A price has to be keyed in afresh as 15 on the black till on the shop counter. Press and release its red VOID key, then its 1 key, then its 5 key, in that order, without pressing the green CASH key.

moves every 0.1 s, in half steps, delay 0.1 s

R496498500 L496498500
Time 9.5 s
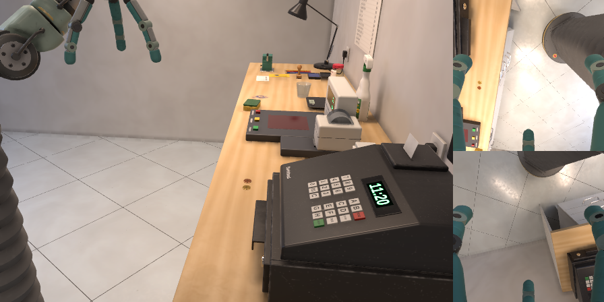C524 R399528364500600500579500562142t500418647i571541647m429541647e341489330 L447534432500600500421500438142t500582647i571459647m429459647e440483501

Lt500492503i496502502m504502502
Lt500463510i487506506m512507506
Lt500431507i466516510m532519510
R496498502 L496496502t500408489i448526507m550530507
Lt500420476i458521504m540524504
Lt500452478m525515501
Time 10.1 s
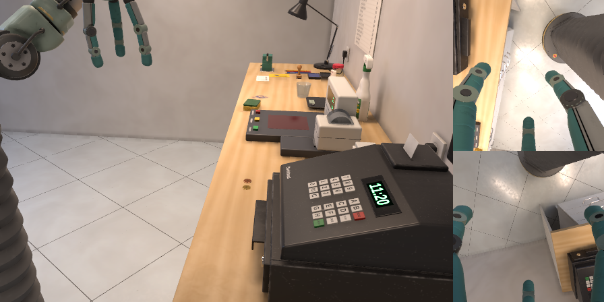C524 R399528364500600500579500562142t500418647i571541647m429541647e341489330 L447534431500600500421500438065t500518655i544472656m455474656e440483501

Lt500481488
Lt500495496i492504498m508505498
Lt500506504i492506491m513507490
Lt500521512i494507474m509504473
Lt500528514i499505459m502501458
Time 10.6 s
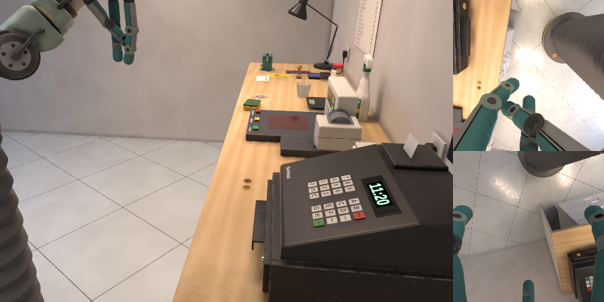C524 R399528364500600500579500562142t500418647i571541647m429541647e341489330 L447534432500600500421500438026t500471634i513488654m485492655e440483501

Lt500523510i507499462m492495462
Lt500518508i505496474
Lt500509503i503496491m498496490
Lt500503500i502498497m498498497
Li501499498m499499498
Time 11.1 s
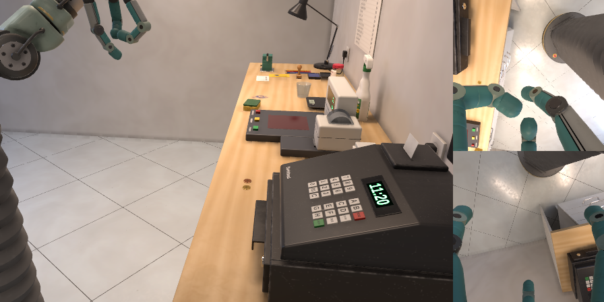C524 R399528364500600500579500562142t500418647i571541647m429541647e341489330 L447534432500600500421500438009t500498647i515491610m484491610e440483501

R496502500 L496504500
R496516500e502520500 L496516500e502518496
R496536500e502538500 L496536500e502536496
R496554500e502558500 L496554500e502554496
R496562502e502566500 L496560500e502564496
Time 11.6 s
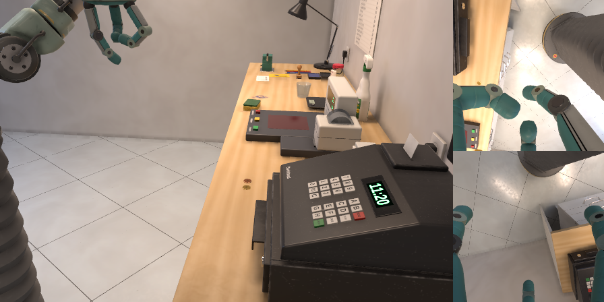C524 R399531364500600500579500562142t500418647i571541647m429541647e341491329 L447537432500600500421500438009t500500647i516490608m484490608e441485501

R496556502e502562504 L496556500e500562496
R496540502e502548504 L496540502e498548496
Re502528504
hold
hold
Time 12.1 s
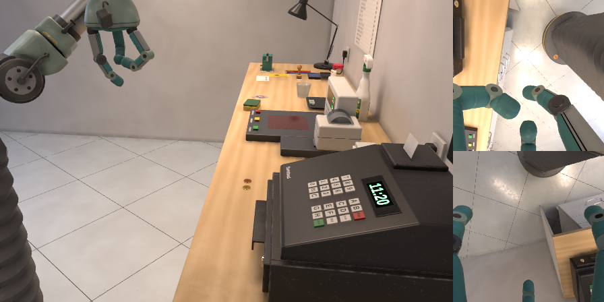C524 R399540364500600500579500562142t500418647i571541647m429541647e341501330 L447546432500600500421500438009t500500647i516490608m483490608e440495501

hold
hold
hold
R496500500 L527504491496494498500
L559510481490488493500
L596518469486482491500
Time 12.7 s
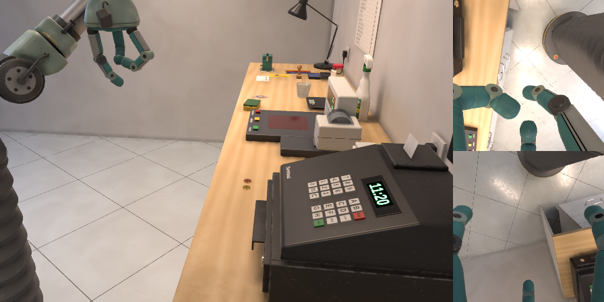C524 R399540364500600500579500562142t500418647i571541647m429541647e341501330 L447546431500600500422500438009t500500647i516490608m483490608e440495501

L620522463483478489500
L634526459481476487500
L641528458479474485500
L641530458479474485500
L641532458479474485500e546538468
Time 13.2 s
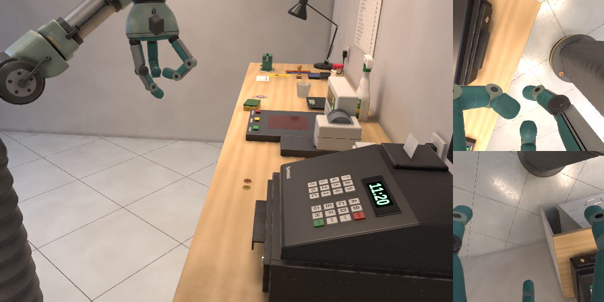C524 R399541364500600500579500562142t500418647i571541647m429541647e341501330 L469551424507599490430497428009t500500647i516490608m483490608e446500498

L641532458479474485500e546540464
L641534458479474485500
L641536458479474485500
L639538458479474485500
L639542458477474485500
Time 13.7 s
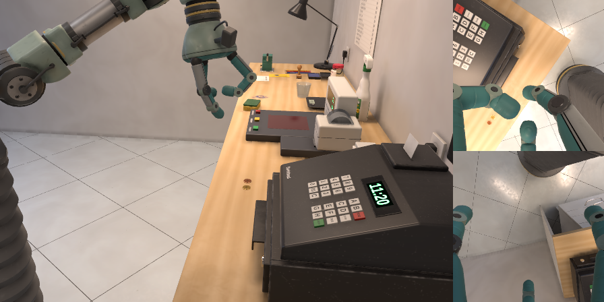C524 R399541364500600500579500562142t500418647i571541647m429541647e341502330 L496557416518596479443492418009t500500647i516490608m483490608e454506491

L637544458477474485500
L636548460477472485500
L634552459477472485500
L632558461479472485500
L628564461479474485500
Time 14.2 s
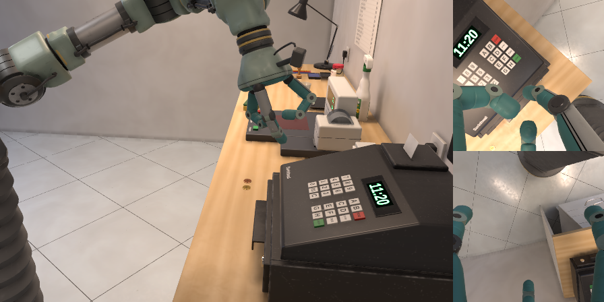C524 R399541364500600500579500562142t500418647i571541647m429541647e341501330 L523566408530591470457485411009t500500647i516490608m483490608e462513481

L622574463479474485500
L614584466477474485500
L594586473479476485500
L569580482483480487500
R496498502 L539556488
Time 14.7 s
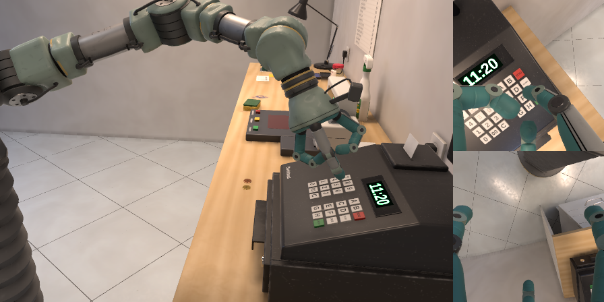C524 R399541364500600500579500562142t500418647i571541647m429541647e340501330 L547581401543583465471476407009t500500647i516490608m483490608e468524469

L516530493
L502510496496498498500
hold
hold
hold
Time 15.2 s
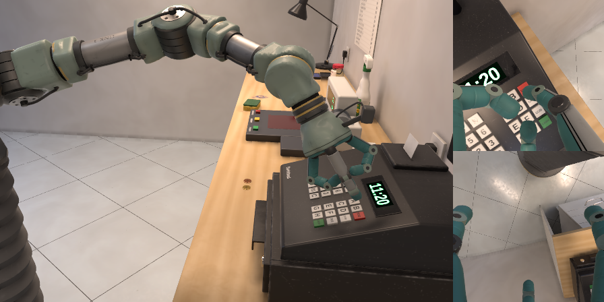C524 R399541364500600500579500562142t500418647i571541647m429541647e340501330 L553588399548580464475472407009t500500647i516490608m483490608e470529466

hold
hold
L494494502e502508496
L490492501e502508500
hold
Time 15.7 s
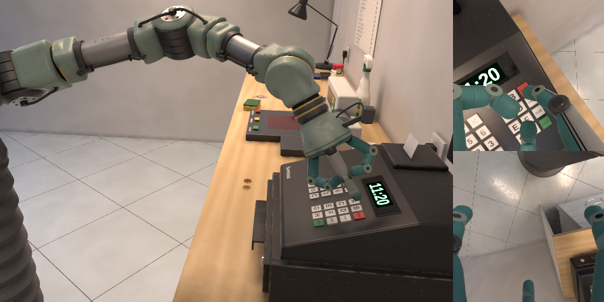C524 R399541364500600500579500562142t500418647i571541647m429541647e341501330 L553588399548580463475472407009t500500647i516490608m483490608e470529466

hold
hold
hold
L504524502e505512478
L510550505e508520470
L516564505e510528461
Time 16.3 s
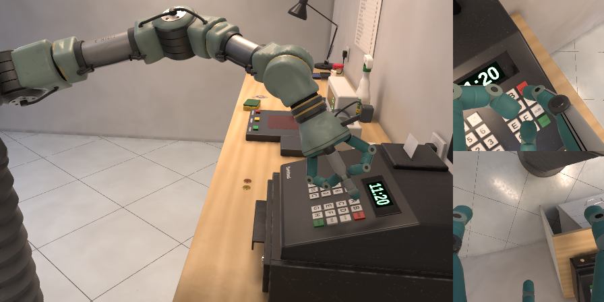C524 R399541364500600500579500562142t500418647i571541647m429541647e341501330 L553588399548580463475472407009t500500647i516490608m483490608e470529467

L516560501
L510542501
L504526500
Le503510480
L500512504
